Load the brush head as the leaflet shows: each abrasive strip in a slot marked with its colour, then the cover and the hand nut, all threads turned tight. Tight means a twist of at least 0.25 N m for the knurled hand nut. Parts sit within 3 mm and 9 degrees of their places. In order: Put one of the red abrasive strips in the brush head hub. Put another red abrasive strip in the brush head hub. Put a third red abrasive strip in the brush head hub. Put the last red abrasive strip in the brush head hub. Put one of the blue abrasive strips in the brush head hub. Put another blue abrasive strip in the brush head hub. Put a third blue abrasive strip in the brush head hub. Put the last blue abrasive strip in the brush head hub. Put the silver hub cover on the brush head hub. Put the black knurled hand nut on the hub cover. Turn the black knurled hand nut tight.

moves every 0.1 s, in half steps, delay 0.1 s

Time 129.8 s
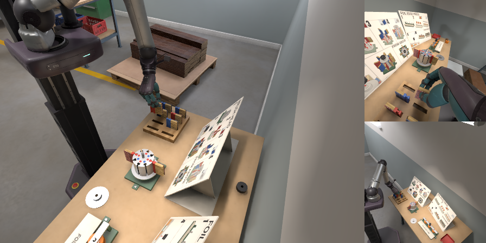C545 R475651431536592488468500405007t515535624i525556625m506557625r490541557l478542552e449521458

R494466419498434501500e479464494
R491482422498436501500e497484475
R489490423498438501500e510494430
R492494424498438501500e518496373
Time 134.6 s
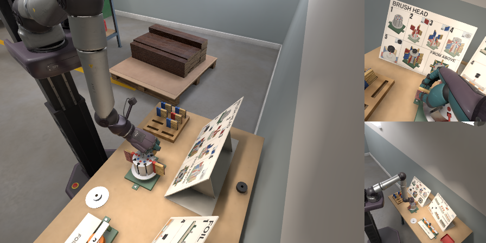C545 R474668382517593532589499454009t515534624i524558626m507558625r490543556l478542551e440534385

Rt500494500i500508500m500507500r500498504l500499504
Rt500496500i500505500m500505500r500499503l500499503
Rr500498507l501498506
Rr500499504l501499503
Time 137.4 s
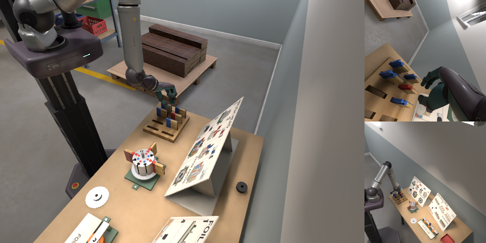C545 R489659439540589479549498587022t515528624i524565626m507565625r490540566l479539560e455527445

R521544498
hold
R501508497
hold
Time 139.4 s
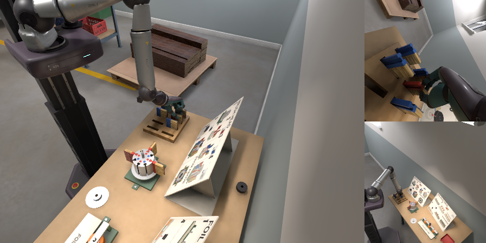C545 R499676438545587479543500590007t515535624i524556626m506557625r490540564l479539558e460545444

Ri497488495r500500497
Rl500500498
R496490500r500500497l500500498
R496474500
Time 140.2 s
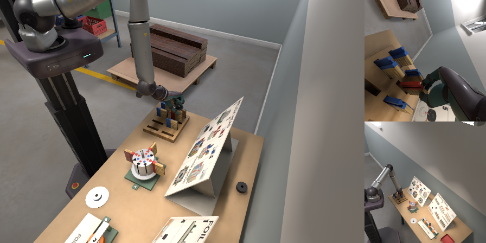C545 R499666438545587479543500590007t515535624i524556626m507557625r490541558l479541553e459538444

R482372469500518500500
R468394440500532500500m499490495r499501499l500501499
R454426411500548500500
R446456390502558499500
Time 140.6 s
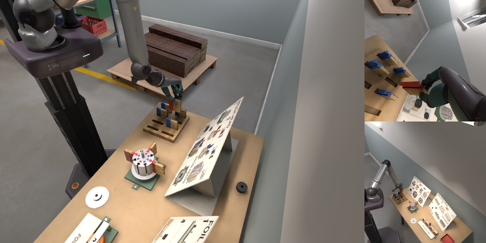C545 R495645429541587473556500583007t515535624i524556626m507557625r490542557l478542551e449515443

R441476380502564499500r500501499e490482480
R440486373500566500500e497494479
R438490374499568498500
R438490374499568498500
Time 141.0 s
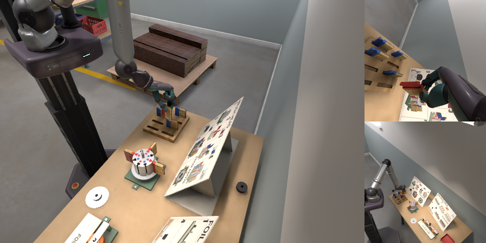C545 R487642411531587462579499561007t515535624i524556626m507557625r490542556l478542551e448513440

R439492374499568498500
R439490372499566498500
R439490372499566498500
R439490372500566500500
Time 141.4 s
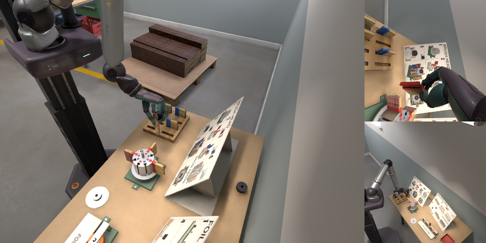C545 R477641390515587453596498526007t515535624i524556626m507557625r490542556l478542551e448513435

R439490372500568500500e500506473
R441492371500568500500e503508474
R443494374497566499500e505514473
R445496378497564499500e506516471
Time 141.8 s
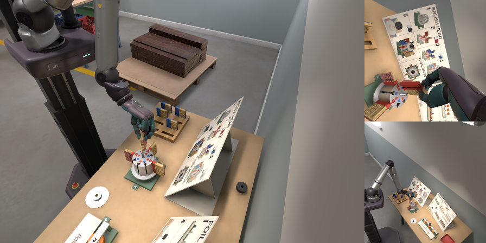C545 R467640368496587452599498488007t515535624i524556626m507557625r490542556l478542551e448513429

R451508395497554499500e513528471
R462526423500540500500e522542476
R477540453500524500500e527552482
R487546478e526554489
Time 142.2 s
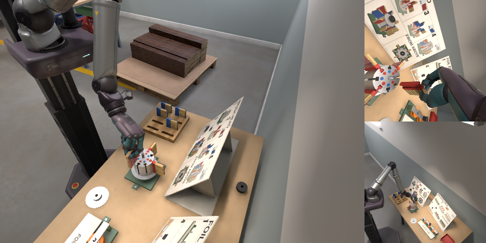C545 R459643351482587455591497459007t515535624i524556626m507557625r490542556l478542551e450519422

R494538492e520542495
Re512526497
hold
hold
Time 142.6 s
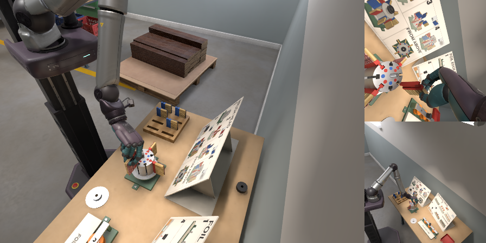C545 R458648350481587455590497457007t515535624i524556626m507557625r490542556l478542551e453525422

hold
R498500501
R498502501500502500500
R499504503500504500500
R499506503502506499500
R501508502502506499500
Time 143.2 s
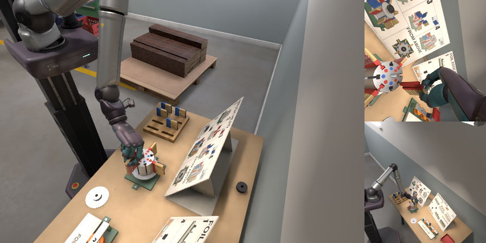C545 R458649350480587455590497456007t515535624i524556626m507557625r490542556l478542551e453525422

R501510502
R498512501
R498514501
R498514501
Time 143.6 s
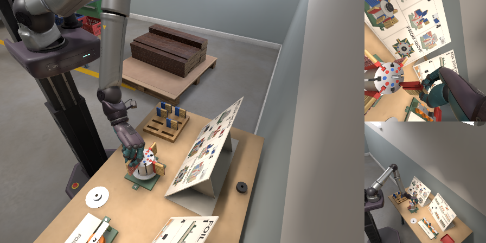C545 R459651350480587456589498454007t515535624i524556626m507557625r490542556l478542551e454527422

R497512499
R496508500
hold
Rt504521491
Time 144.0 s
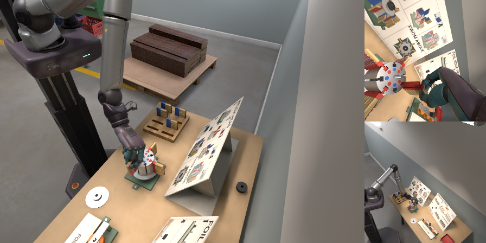C545 R459653350480587456589497454007t515535624i524556626m507557625r490542556l478542551e455529422

hold
hold
R498510501
R498522501
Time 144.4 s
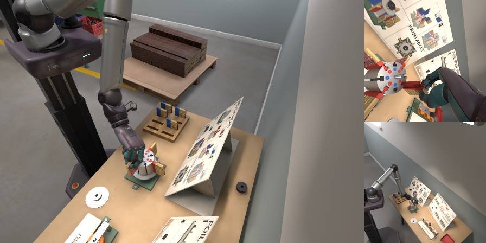C545 R459653350480587456589497454007t515535624i524556626m507557625r490542556l478542551e455529422

R498540501
R497554499
R497558499
R497556499
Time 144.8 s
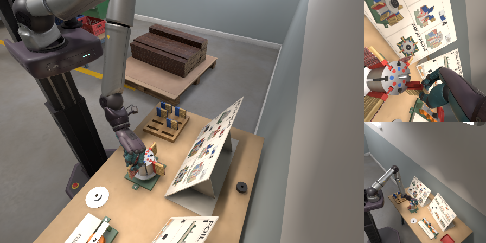C545 R459658350480588456589498454007t515535624i524556626m507557625r490542556l478542551e457534421

R496544500
R496534500t503516495i498491497m499493497
R496520500t501506499i499497499m499497499
R497510499t500499500i500501500m500501500
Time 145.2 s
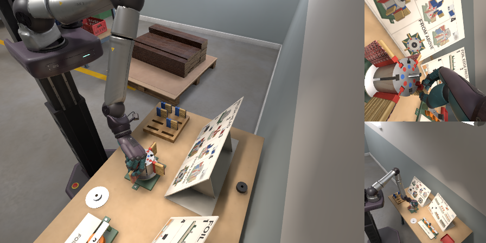C545 R459667350480587456589498454007t515535624i524556626m507557625r490542556l478542551e459543420

R497504499t500497500i500503500m500503500
Rt500496500i500505500m501505500
Rt500494500i500510500m500507500r500500503l501498502
Rt500496500i500507499r500499504l501497503
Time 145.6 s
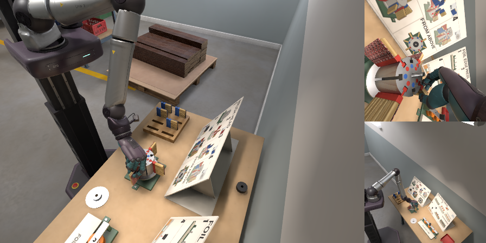C545 R459668350480587456589497454013t515532624i524559626m507560625r490542556l478542551e459544420

Rt500498500i500503499m499503500r500498507l501498506
Rr500500504l500499505
R497490499r500500504
R497476499r500500502l500500503
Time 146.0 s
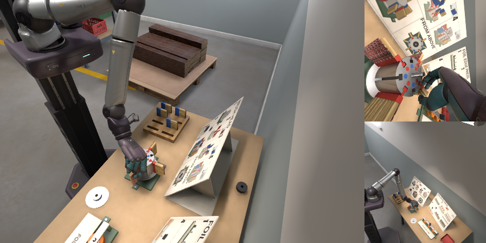C545 R459668350480587456589497454023t515528624i524565625m507565625r490541562l479539557e459544420

R500450504501504497500r500500502
R503422514506508495500r500500502
R510412533512518488500r500499501
R517424558520530477500r500499501
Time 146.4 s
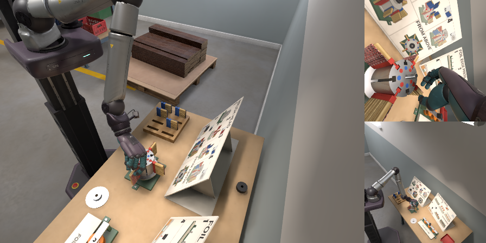C545 R459662351480588457588497452022t515528624i524565625m506565625r490541565l479539559e458537421

R523452580526542467500r500499501
R529476591528548462500
R528492593527552460500
R529498595525552459500
